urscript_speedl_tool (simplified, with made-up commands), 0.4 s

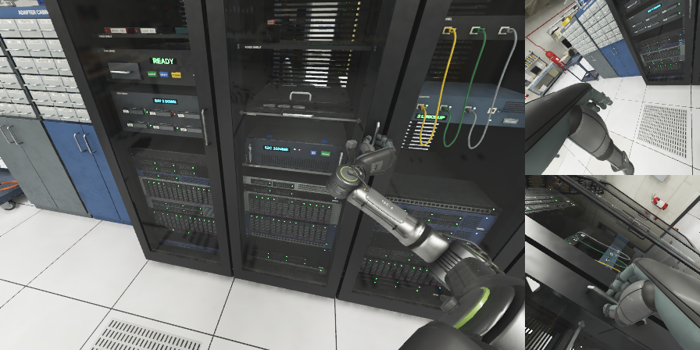R 373 315 731, 19 -10 98, 98 -5 -19, 13, tips 18 42 148, 25 72 149, 5 73 149, -15 74 145, -32 76 130. L -551 148 24, 0 100 0, 53 0 -85, 114, tips 18 13 147, 25 -124 148, 5 -124 149, -15 -125 145, -33 -123 122. Camera 1331, 0 53 85, 100 0 0

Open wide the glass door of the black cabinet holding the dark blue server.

right: speedl(in_tool([0.000, 0.000, 0.000, 0.00, 0.00, 0.00]), a=5)
right: rq_move(250)
right: set_thumb([0.001, 0.017, 0.000])
right: set_index([0.000, -0.019, 0.001])
right: set_middle([0.000, -0.017, 0.002])
right: set_ring([0.000, -0.018, 0.000])
right: set_little([-0.001, -0.020, 0.000])
left: speedl(in_tool([0.000, 0.000, 0.000, 0.00, 0.00, 0.00]), a=5)
left: rq_move(0)
left: set_thumb([0.000, 0.000, 0.000])
left: set_index([0.000, 0.000, 0.000])
left: set_middle([0.000, 0.000, 0.000])
left: set_ring([0.000, 0.000, 0.000])
left: set_little([0.000, 0.000, 0.000])
